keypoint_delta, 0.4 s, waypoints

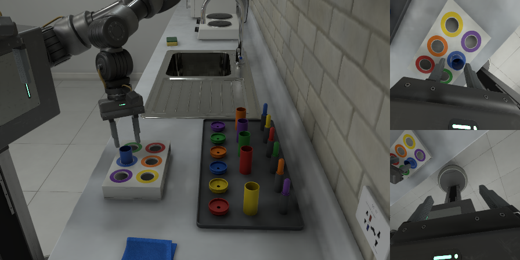R -389 264 650, 0 100 0, -40 0 -92, 110. L -194 496 826, 8 98 -19, -93 0 -37, 46. Base. Camera 606, -1 49 87, 100 2 0

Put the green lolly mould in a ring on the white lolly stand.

R501500500 L653483522488503519495504528 B500500500
